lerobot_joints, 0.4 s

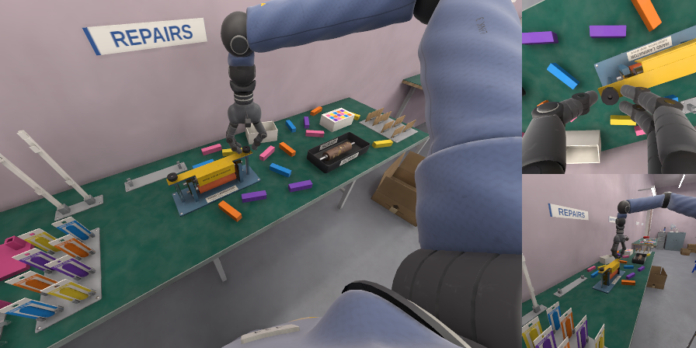R joints 119 39 -115 113 -75 17 85, 712 -202 918, 0 1 -100, 23 97 1, 37, tips 0 -30 176, 15 29 178, -15 29 178. Torso joints 552. Base. Camera 132 -35 1370, 66 -26 -71, -36 -93 0
{"j1.pos": 118.7, "j2.pos": 38.7, "j3.pos": -115.0, "j4.pos": 112.6, "j5.pos": -75.4, "j6.pos": 17.5, "j7.pos": 84.9, "grip.pos": 24, "thumb_x.pos": 0.0, "thumb_y.pos": -30.4, "thumb_z.pos": 176.3, "index_x.pos": 15.2, "index_y.pos": 28.7, "index_z.pos": 177.9, "middle_x.pos": -15.2, "middle_y.pos": 29.2, "middle_z.pos": 178.4, "t1.pos": 551.8, "forward.pos": 0.0, "left.pos": 0.0, "turn_left.pos": 0.0}

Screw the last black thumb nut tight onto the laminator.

{"j1.pos": 120.4, "j2.pos": 37.9, "j3.pos": -117.6, "j4.pos": 112.6, "j5.pos": -73.4, "j6.pos": 18.3, "j7.pos": 39.2, "grip.pos": 24, "thumb_x.pos": 0.0, "thumb_y.pos": -30.4, "thumb_z.pos": 176.3, "index_x.pos": 15.2, "index_y.pos": 29.5, "index_z.pos": 177.9, "middle_x.pos": -15.2, "middle_y.pos": 29.9, "middle_z.pos": 178.3, "t1.pos": 551.3, "forward.pos": 0.0, "left.pos": 0.0, "turn_left.pos": 0.0}
